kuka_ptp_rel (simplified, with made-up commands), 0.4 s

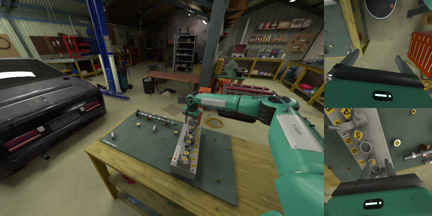R joints 97 48 -110 77 -82 77 -105, 685 -388 153, 0 0 -100, 74 67 0, 40. L joints 160 55 -116 109 -42 110 -92, 377 297 573, -1 0 -100, -57 82 0, 110. Torso joints 715. Base. Head -16 32. Camera 141 -25 669, 82 -23 -53, -27 -96 0

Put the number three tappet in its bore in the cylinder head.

R: PTP_REL {A1 -1.81, A2 -6.25, A3 0.36, A4 -4.74, A5 0.40, A6 -0.99, A7 17.19}
R: GRIP(45.8)
L: PTP_REL {A1 0.05, A2 0.03, A3 0.01, A4 0.05, A5 0.03, A6 0.01, A7 0.04}
